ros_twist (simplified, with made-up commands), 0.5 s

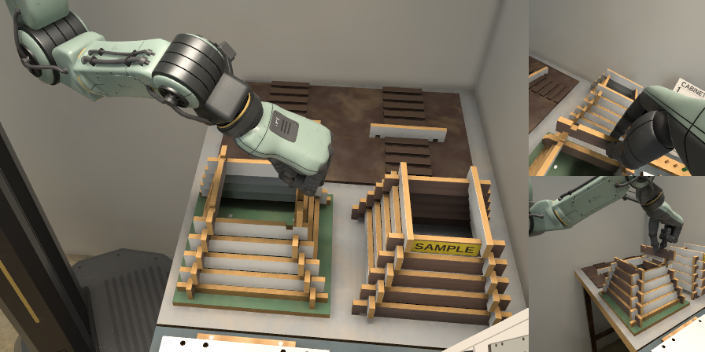R 394 -344 207, 11 11 -99, 85 -53 4, 0, tips 19 45 148, 22 67 150, 8 54 76, -13 52 68. Base. Camera 160 -864 818, 22 65 -73, 94 -34 -2

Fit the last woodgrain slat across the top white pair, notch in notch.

twist: {linear: {x: -0.023, y: 0.009, z: -0.013}, angular: {x: 0.02, y: 0.01, z: 0.00}}
gripper: {position: 0.000}
thumb: {thumb_x: 0.000, thumb_y: 0.000, thumb_z: 0.000}
index: {index_x: 0.000, index_y: 0.000, index_z: 0.000}
middle: {middle_x: 0.000, middle_y: 0.000, middle_z: 0.000}
ring: {ring_x: 0.000, ring_y: 0.000, ring_z: 0.000}
cmd_vel: {linear: {x: 0.000, y: 0.000}, angular: {z: 0.000}}
